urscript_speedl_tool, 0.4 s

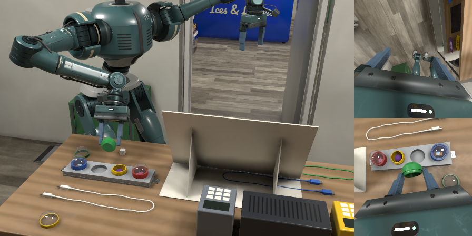R -221 631 1122, -6 80 -60, -100 -1 8, 50. L 301 397 1506, 0 100 0, -73 0 -69, 110. Base. Camera 1492, 0 43 90, 100 -1 0

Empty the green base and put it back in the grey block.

speedl(in_tool([0.038, 0.015, 0.012, 0.17, -0.78, -0.32]), a=5) # right
rq_move(144) # right
speedl(in_tool([0.000, 0.000, 0.000, 0.00, 0.00, 0.00]), a=5) # left
rq_move(0) # left
set_base([0.000, 0.000, 0.000])
